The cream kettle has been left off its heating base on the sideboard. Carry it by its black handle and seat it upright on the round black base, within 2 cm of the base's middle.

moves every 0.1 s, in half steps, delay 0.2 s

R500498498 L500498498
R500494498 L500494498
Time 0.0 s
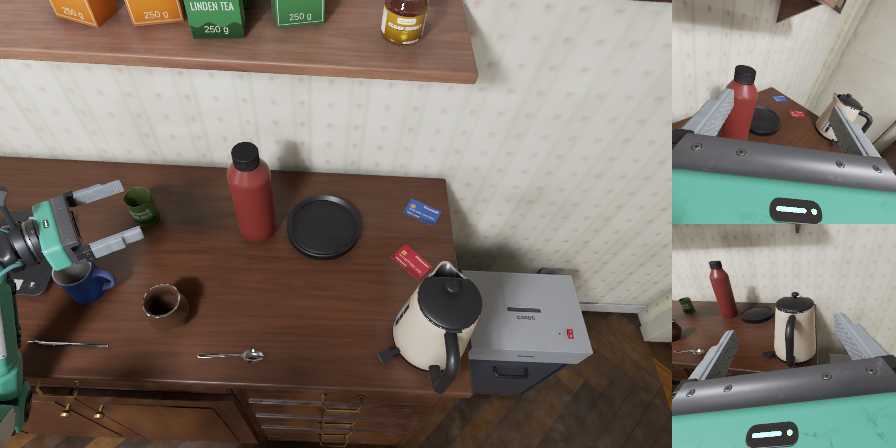C556 R563671269485508599598487516110e523739184 L424655360586506551551487415110e351734299

R499482496e500482500 L499480496e500482500
R499466496e498466500 L499464496e502466498
R499452496e502456502 L497452496e500456502
R500448498e507454503 L497448496e500454510
R500450498e505456503 L500450498e499454508
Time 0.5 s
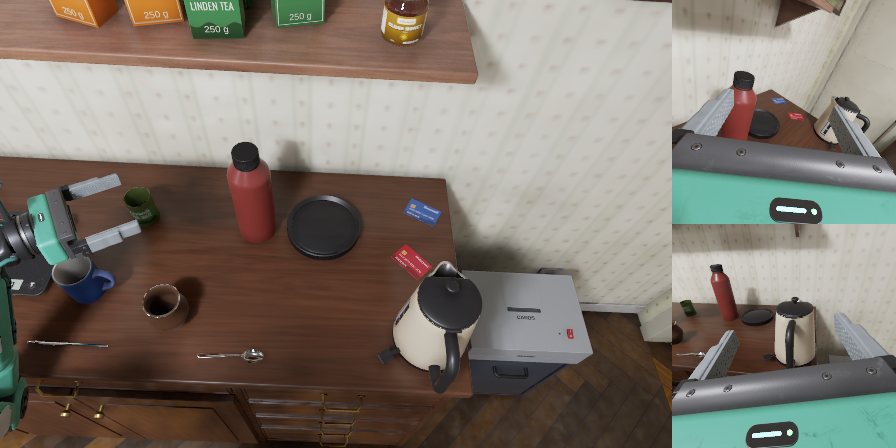C556 R563666269485508599598487516110e523735184 L424649360586506551551487415110e351730299

R500456498e500458500 L500456498e500458502
R499458496e500458500 L500456498e500458500
R499458496e500458500 L499456496e500458500
R500462498e496460499 L499460496e501462496
R500474498e491468497 L500472498e504470487
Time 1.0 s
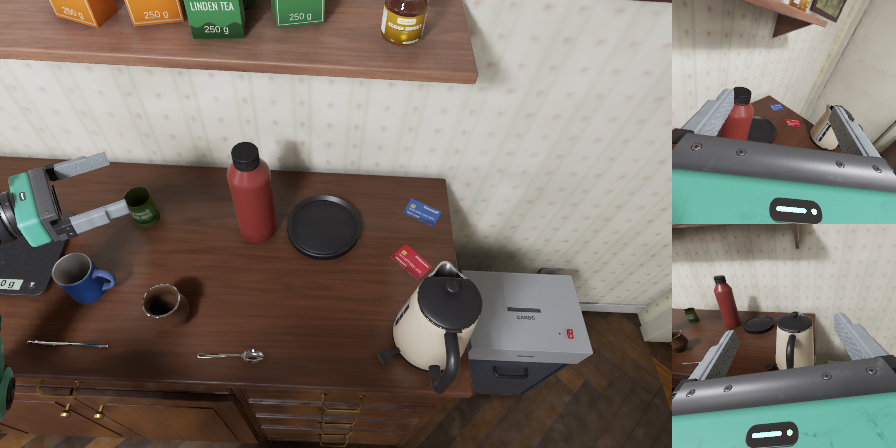C556 R563653269485508599598487516110e524723185 L424637360586507551551487415110e350718301

R497488496 L500488498
hold
R500498498
hold
hold
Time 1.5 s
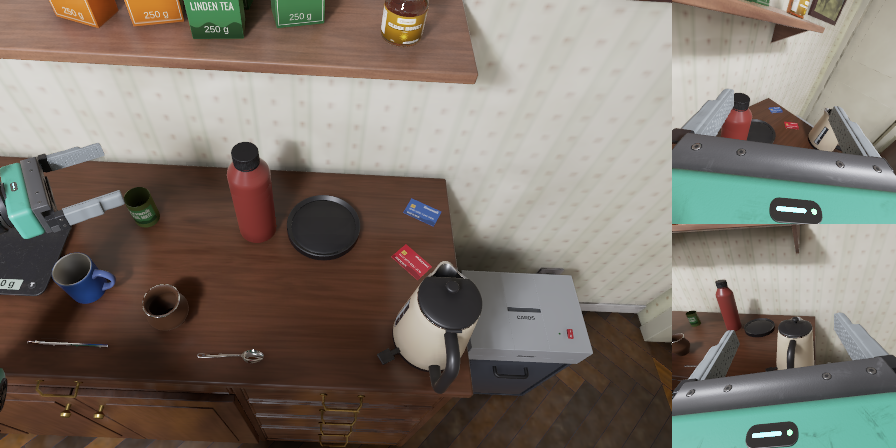C556 R563649269485508599598487516110e522717184 L424632360586506551551487415110e351712299

L524510486500502500484
L553526473502502502468
L576538466503506506500
L585544462506510509475
L587546460508514515500
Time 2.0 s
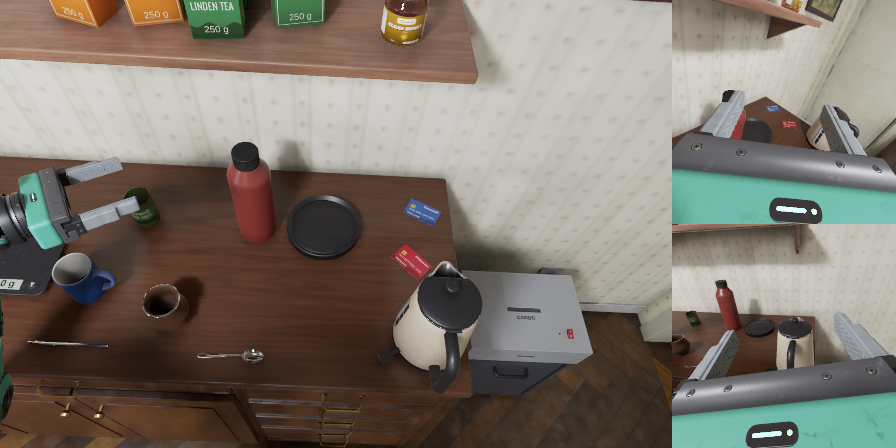C556 R563649269485508599598487516110e523716184 L432636357586507550550488414078e353713297

L587546460509518519500
L587546458509522519500
L587548458509522521500
L585548460509522521500
L585548460509522521500
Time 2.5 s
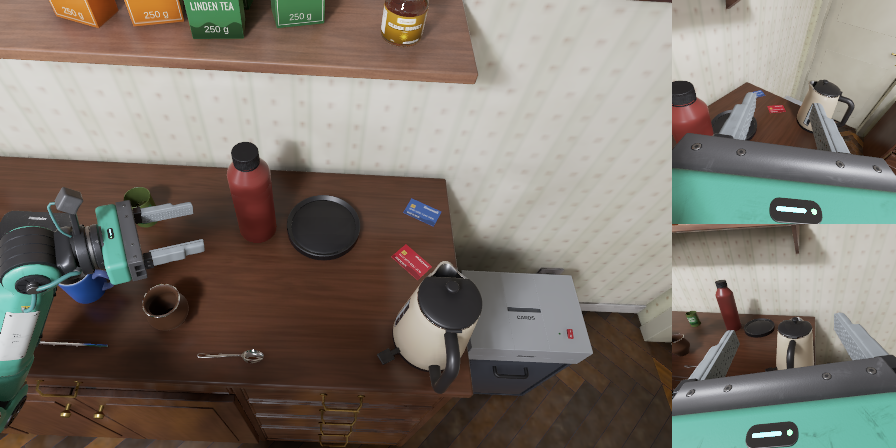C556 R563649269485508599598487516110e523716184 L456650346591517537537501407062e357715298

L585550460511522520500
L587548458511524520500
L585548458510524523500e554492536
L583550461510522523500
L585548460509522521500
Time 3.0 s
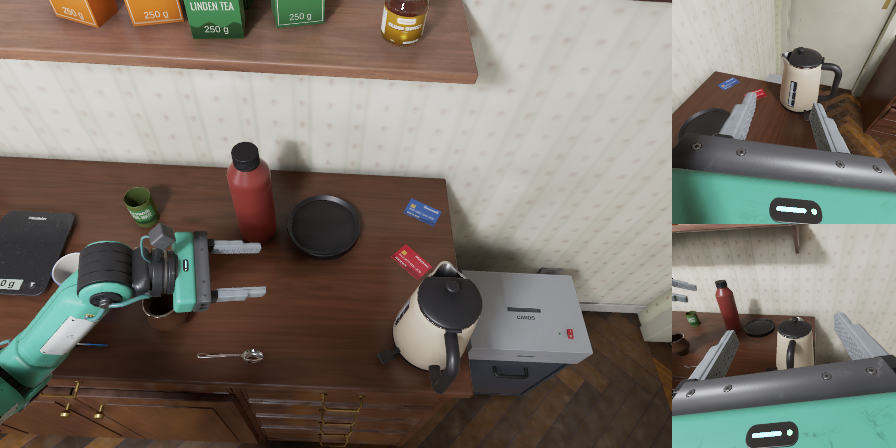C556 R563649269485508599598487516110e523716184 L480663336593532520515516403062e366713306

L583548461509522521500
L583548461509522521500
L583548461509522521500
L581548463511522520500
L581548463511522520500e580488510
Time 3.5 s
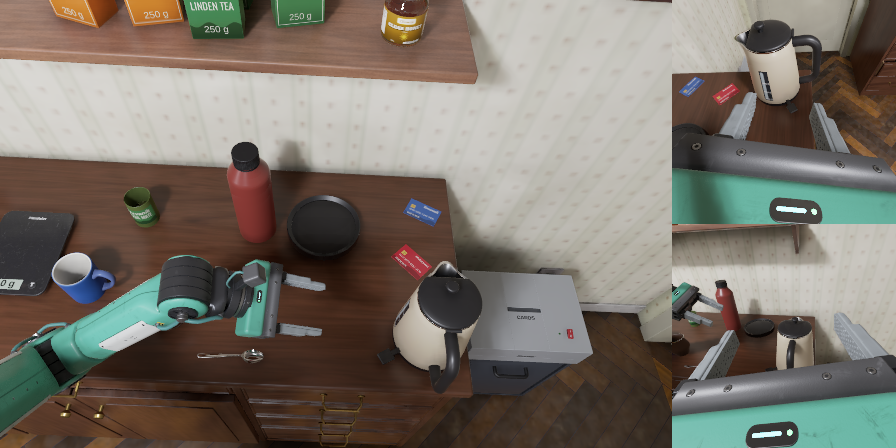C556 R563649269485508599598487516110e522716184 L504677325587549505491526404062e383710314

L581548463509520517500
L581546463506516515500
L580546465506510511500
L578544467503506506500
L565536474500504502500
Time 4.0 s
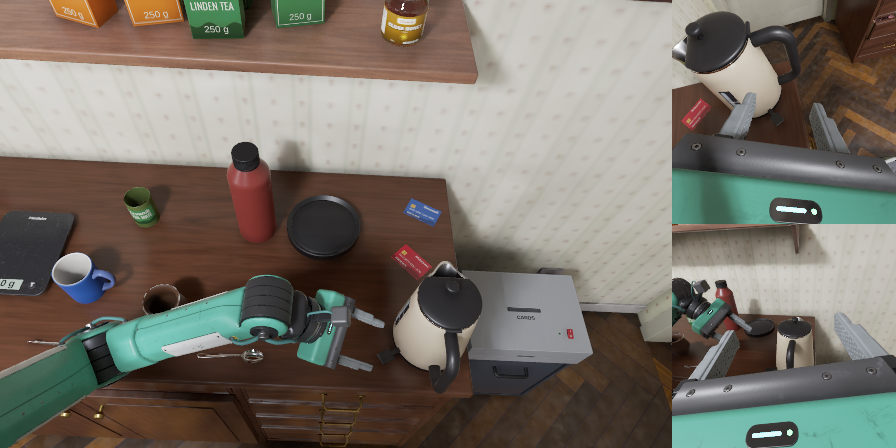C556 R563649268485508599598487516110e522716184 L527691316577563495470530410062e404707316

L548526482
L523514492
hold
L496498501
hold
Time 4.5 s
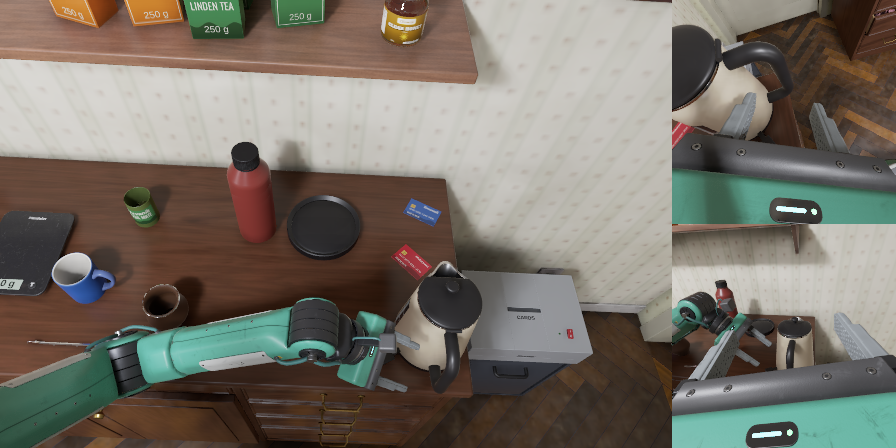C556 R563649268485508599598487516110e522716184 L541699311576565494467530411062e416707312

hold
hold
L498496498
L496496499
hold
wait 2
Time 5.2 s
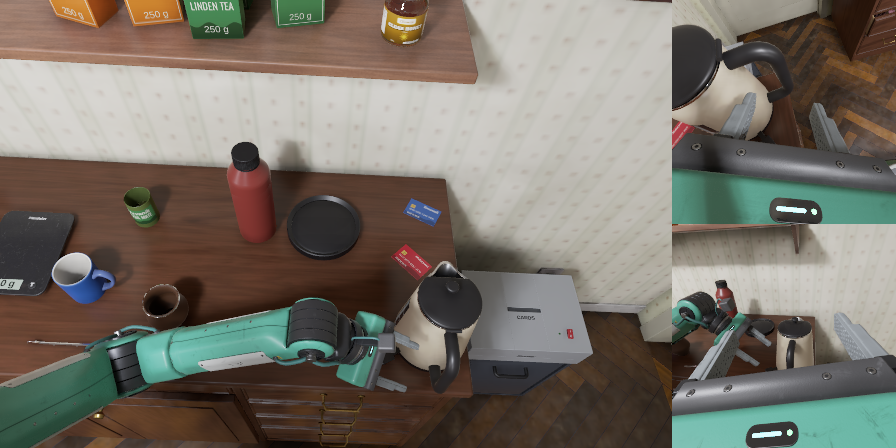C556 R563649268485508599598487516110e522716184 L540699311576565494467530411062e416707312

L524518498e522504486
L552540496502500500500
L568554493
L572558495
L566554494
L554544494
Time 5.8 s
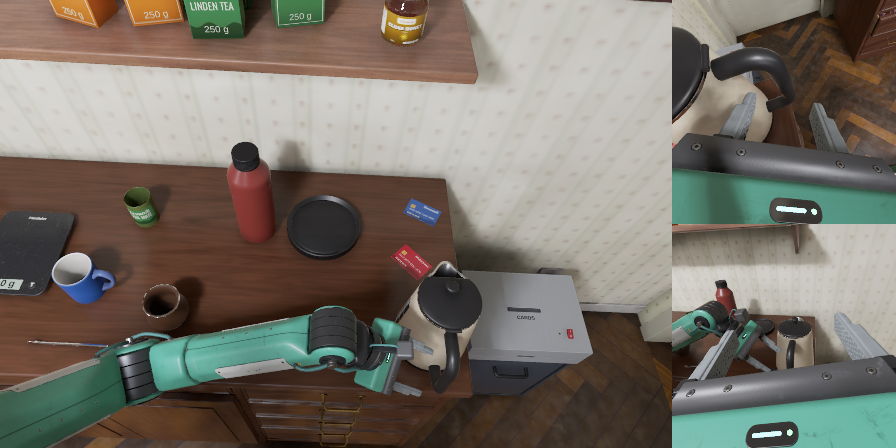C556 R563649268485508599598487516110e523717184 L550706310576565494467531411062e422707309

L538530496
L524518498
L510508498
hold
hold
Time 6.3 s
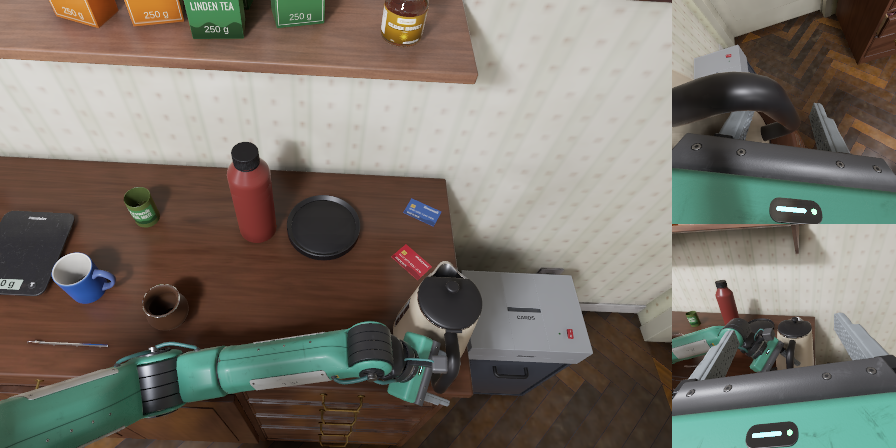C556 R563649268485508599598487516110e523717184 L564717309576565494467531411062e432705304

L498498498500500500460
L498498500500500500460
L498498500500500500460
L496498501500500500460
hold
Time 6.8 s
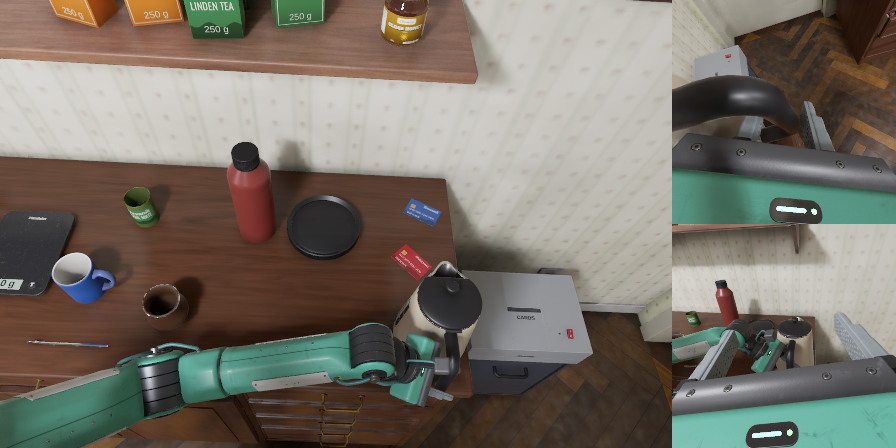C556 R563649268485508599598487516110e523717184 L564718309576565494467531411037e432705304

hold
L498484502
L498468502
L498448500
L498434500e513486506
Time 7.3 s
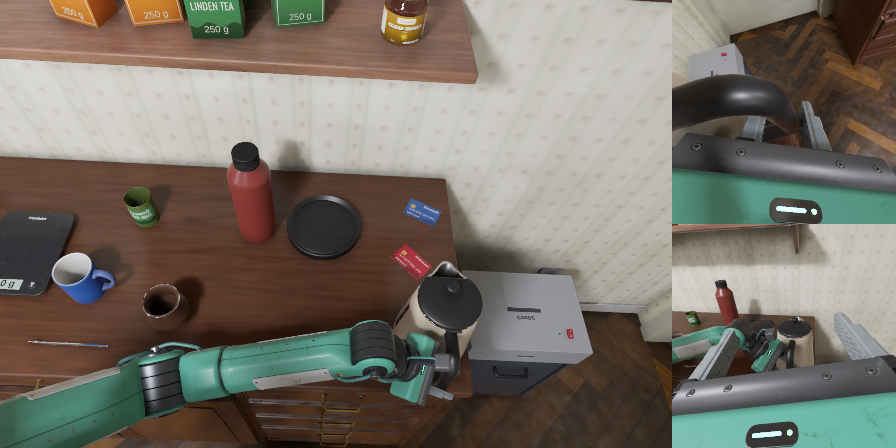C556 R563649268485508599598487516110e523717184 L564718309575565492467527410035e432705304

L494430499516500498500
L494444499
L496466503
L496484503
hold
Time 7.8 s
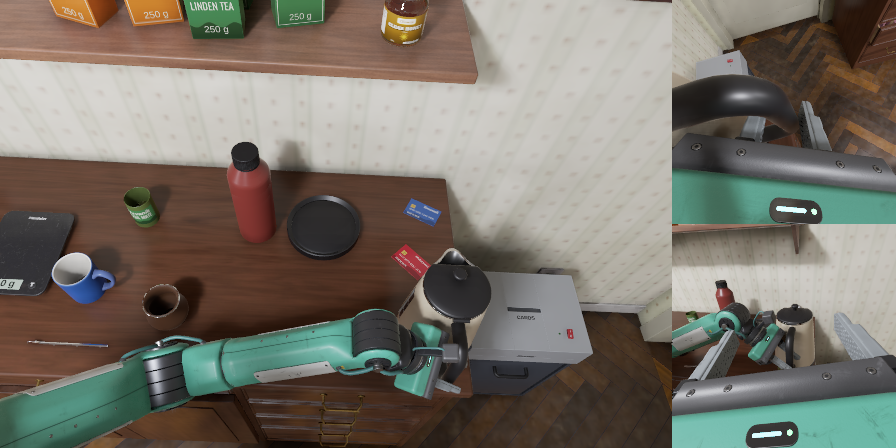C556 R563649268485508599598487516110e523717184 L564705309576565493467528410035e435702306

hold
L494490501514500498500
hold
L492488503512500496500
L489484508507500495500
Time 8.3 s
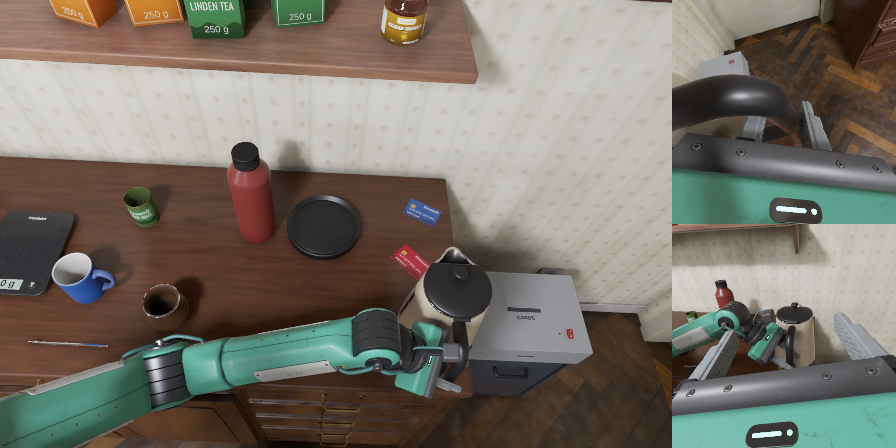C556 R563649268485508599598487516110e523717184 L564705309576565494467530410035e435702306

L483480519505498495500
L476480530508496497500
L466482542510496498500
L457482551510494500500
L449484565511492502500e470498525
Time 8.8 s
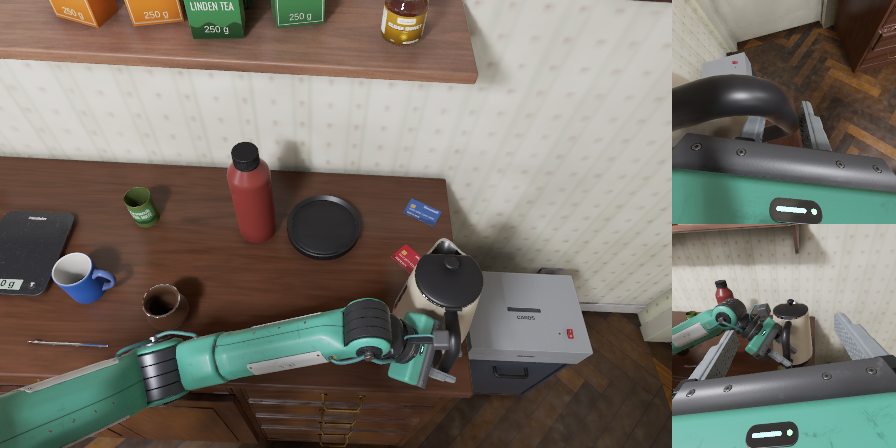C556 R563649268485508599598487516110e523717184 L561703314577563494470528409035e432702308

L443490574512492502500
L438494581514492502500
L434494583512490502500
L433490586511490502500
L433490586511490502500e456492527
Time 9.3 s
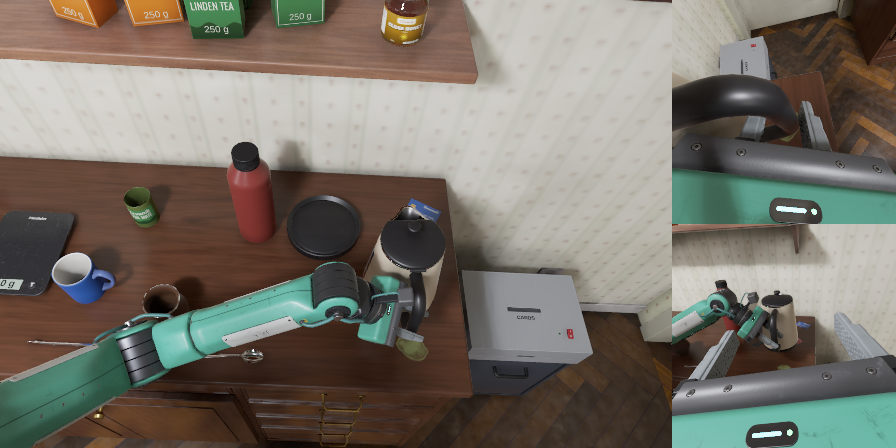C556 R563649269485508599598487516110e523717184 L547702333576565500475529407035e422702315

L435490585510492500500
L435492585510492500500
L435494585512490502500
L436500583517490505500
L441506574515492506500e468492517
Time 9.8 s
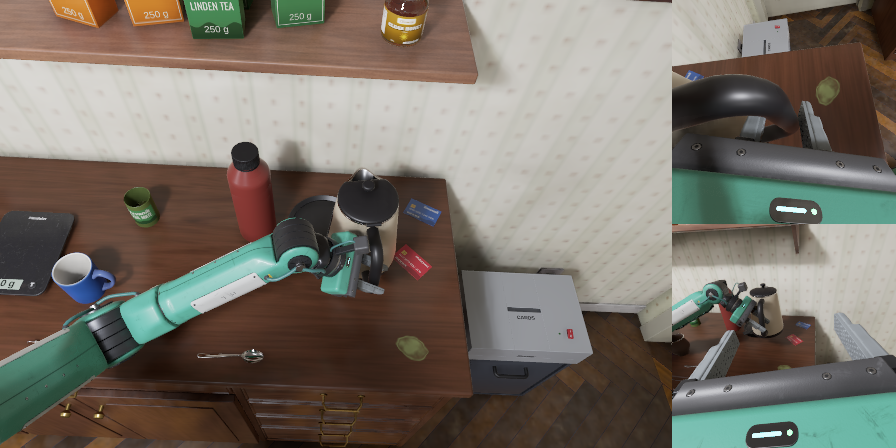C556 R563649269485508599598487516110e522716184 L530702356575565506483528405035e408700323

L446510565512492502500e473498508
L456514554510494500500e475498506
L462512542510494498500e479496507
L472508529508496499500
L481502519508498499500
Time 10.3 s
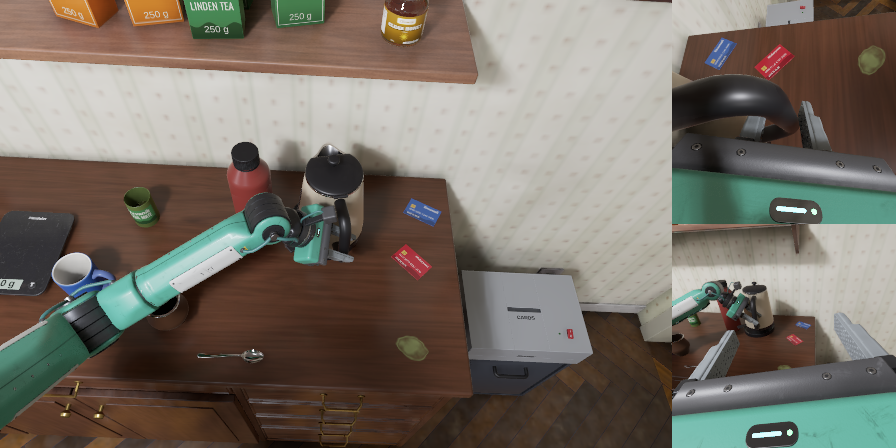C556 R563649269485508599598487516110e522716184 L516707375574566513489530405035e397699326

L489496510
L494492503
hold
hold
hold
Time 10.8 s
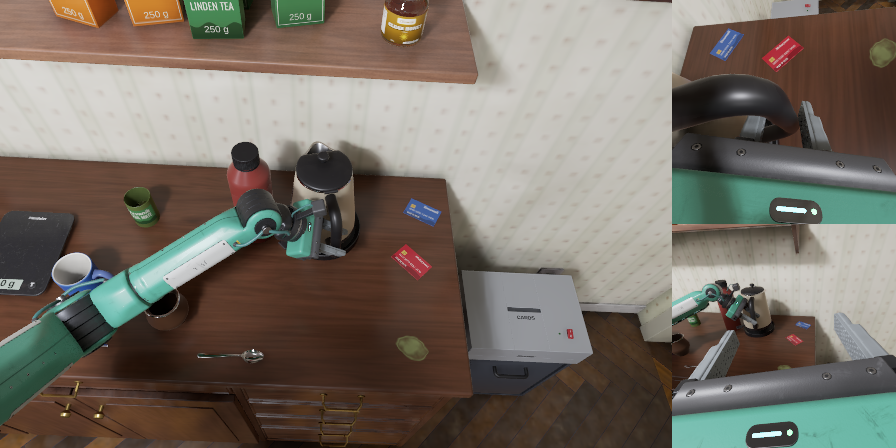C556 R563649269485508599598487516110e522716184 L513709379574565513491529405035e394699327

hold
L497488496
hold
L497488496511500502500
hold
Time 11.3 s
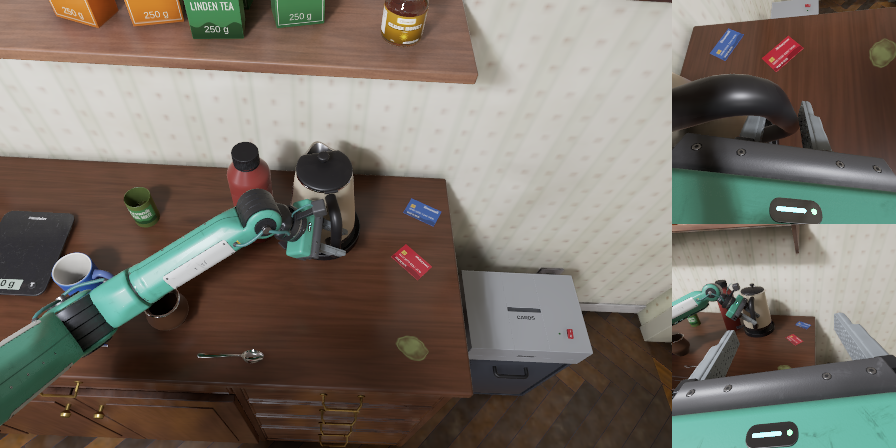C556 R563649269485508599598487516110e522716184 L513709379574565513491529405035e394699327

hold
hold
L498502500
L500514500
L500516500
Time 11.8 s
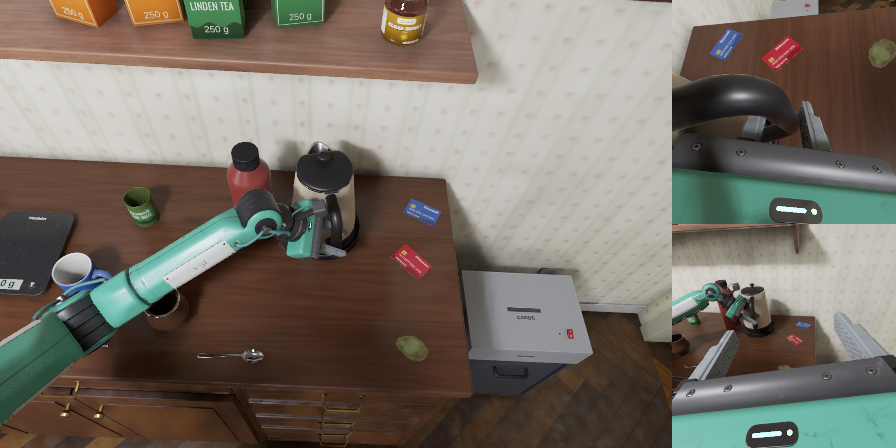C556 R563649269485508599598487516110e522716184 L513709379574566513491529405035e394699327

L498508498
L496502499
L496498499
L496496499
hold
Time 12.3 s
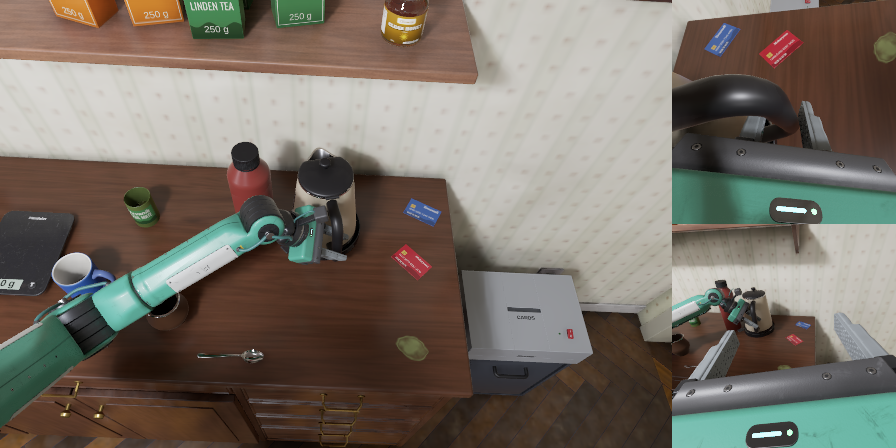C556 R563649269485508599598487516110e522716184 L514714379574565513491529405035e394700326

hold
hold
L498500500498500500527
hold
hold
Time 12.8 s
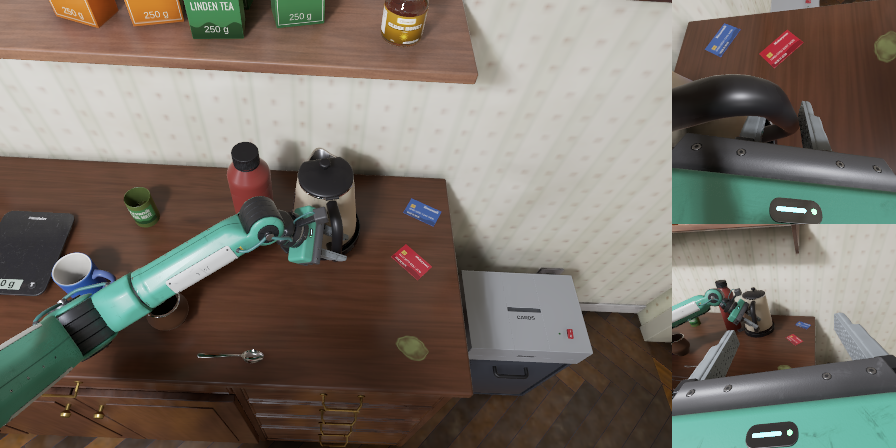C556 R563649269485508599598487516110e522716184 L514714379575565513491529405035e394700326

hold
L491494495
L477480494
L460464490
L445450484
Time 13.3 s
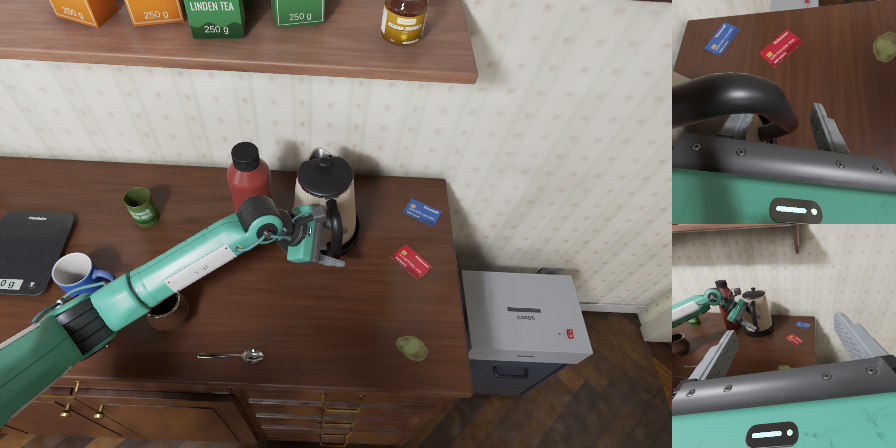C556 R563649269485508599598487516110e522716184 L513714379574566513491529405062e394700326

L438442479e450496504
L439440471
L448446466500500500540
L460458468500500500540
L474474478500500500536
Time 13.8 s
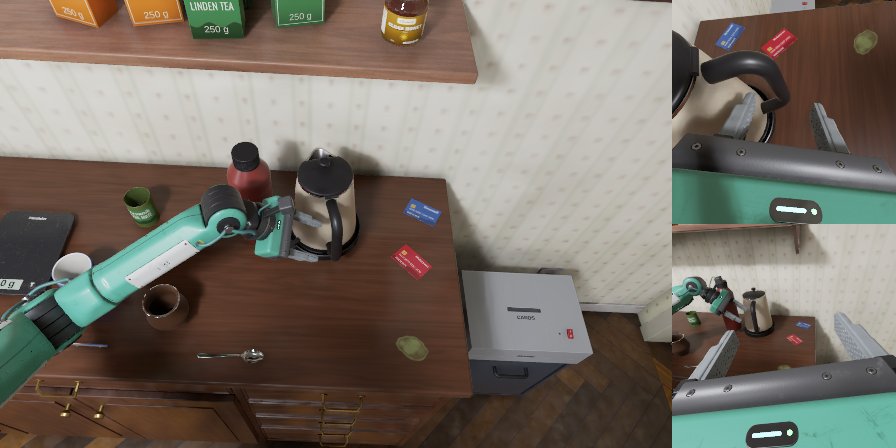C556 R563649269485508599598487516110e522716184 L498700374574566514491529405064e381699327

L488486490
L497496496
hold
hold
hold
hold
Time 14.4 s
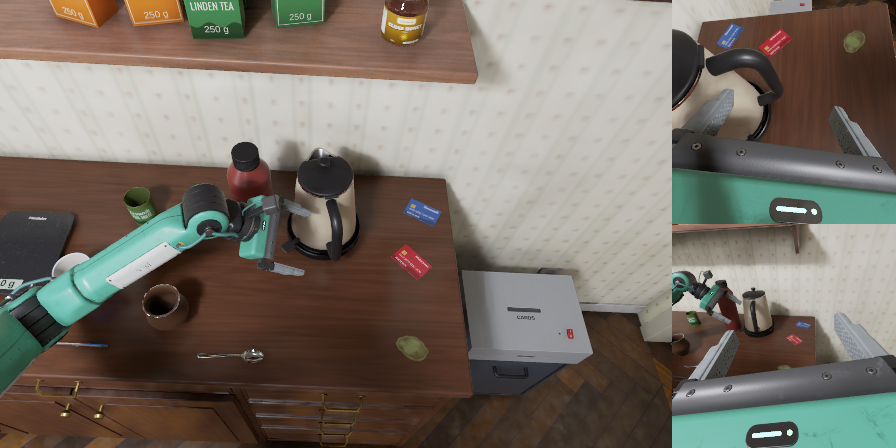C556 R563649269485508599598487516110e523716184 L493695370574566514491529405110e375698327

hold
hold
L500500498
hold
hold
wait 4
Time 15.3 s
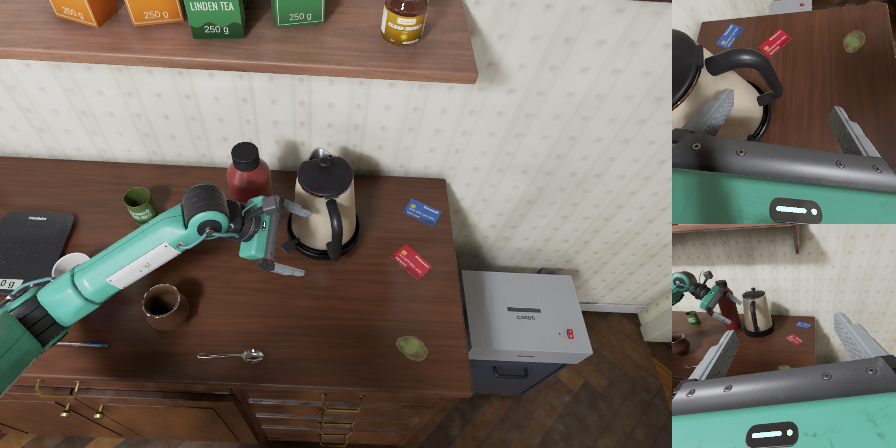C556 R563649269485508599598487516110e522716184 L493696370574566514491529405110e375698327

hold
hold
hold
hold
hold
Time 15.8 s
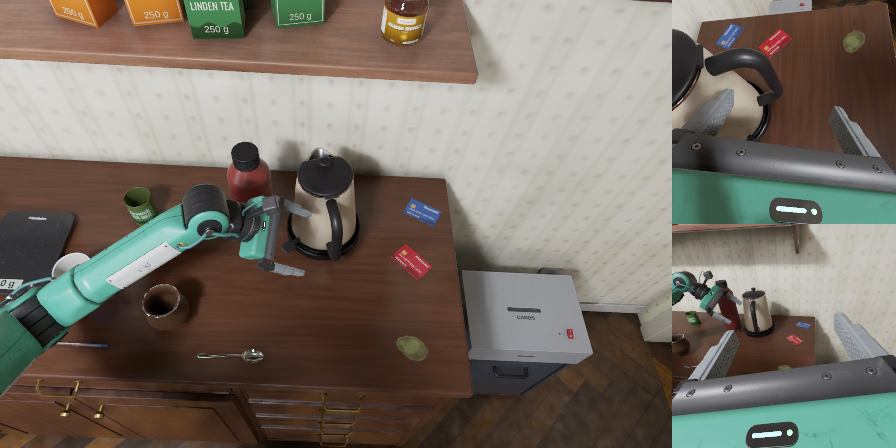C556 R563649269485508599598487516110e522716184 L493696370574566514491529405110e375698327

done
